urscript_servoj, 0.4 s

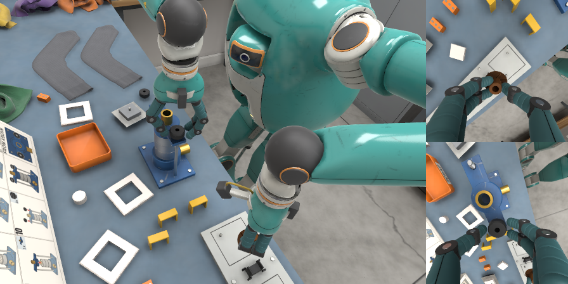R joints 119 14 -77 81 100 -88 -73, 385 155 177, 0 0 -100, -96 27 0, 34, tips 0 -26 146, 12 25 146, -12 25 147. L joints 63 111 -56 128 -80 71 -98, 335 398 122, 0 0 -100, -70 -71 0, 12, tips 0 15 145, 12 -14 146, -12 -14 146. Torso joints 448. Base. Camera 560 542 629, -38 -55 -75, -88 45 12
servoj([2.0698, 0.2446, -1.3398, 1.4074, 1.7532, -1.5341, -1.2739]) # right
rq_move(187) # right
set_thumb([0.000, -0.026, 0.146]) # right
set_index([0.012, 0.025, 0.146]) # right
set_middle([-0.012, 0.025, 0.147]) # right
servoj([1.0943, 1.9406, -0.9750, 2.2362, -1.3943, 1.2407, -1.7070]) # left
rq_move(232) # left
set_thumb([0.000, 0.015, 0.145]) # left
set_index([0.012, -0.014, 0.146]) # left
set_middle([-0.012, -0.014, 0.146]) # left
set_torso([0.448])
set_base([0.000, 0.000, 0.0000])

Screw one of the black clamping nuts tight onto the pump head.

servoj([2.0356, 0.2339, -1.3047, 1.4050, 1.7131, -1.5622, -2.1683]) # right
set_index([0.012, 0.024, 0.146]) # right
set_middle([-0.012, 0.024, 0.147]) # right
servoj([1.0907, 1.9342, -0.9783, 2.2340, -1.3993, 1.2405, -1.7054]) # left
rq_move(255) # left
set_thumb([0.000, 0.001, 0.139]) # left
set_index([0.012, -0.001, 0.141]) # left
set_middle([-0.012, -0.004, 0.142]) # left
set_torso([0.450])
set_base([0.000, 0.000, -0.0003])
